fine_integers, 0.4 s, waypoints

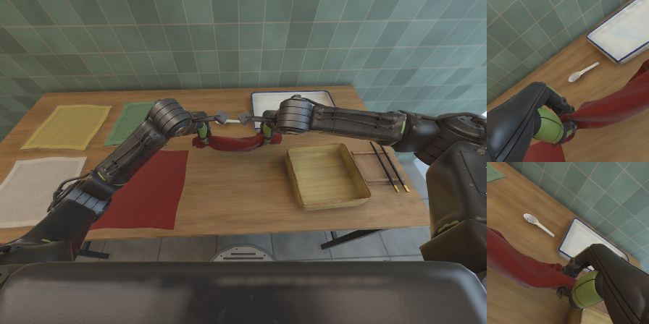R 482 -74 119, 2 8 -100, 100 3 2, 10, tips 15 28 125, 24 53 126, 6 54 125, -10 43 56, -22 42 51. L 480 123 117, 1 -9 -100, -100 -3 -1, 0, tips 15 -37 124, 24 -50 125, 5 -50 124, -10 -43 56, -22 -42 51. Base. Head 0 57. Camera 93 0 576, 54 0 -84, 0 -100 0
48220,-7427,11942,-21568,-22248,-1020,1029,1477,2844,12491,2447,5336,12599,613,5407,12528,-1038,4266,5598,-2188,4199,5095,48005,12272,11701,22164,-21465,1040,0,1549,-3698,12352,2449,-4991,12533,463,-4951,12422,-1002,-4283,5618,-2232,-4156,5074,0,0,0,-16,9988

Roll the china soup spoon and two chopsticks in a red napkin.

51819,-8233,13542,-21593,-22425,-1231,49,1767,5421,11600,2094,4106,12052,555,4392,12006,-1012,4232,5608,-2120,4112,5159,51804,11465,13301,22263,-21601,1335,119,1730,-5623,11647,2097,-3979,12104,486,-4088,12018,-1044,-4148,5640,-2187,-4157,5125,40,0,0,-102,9965
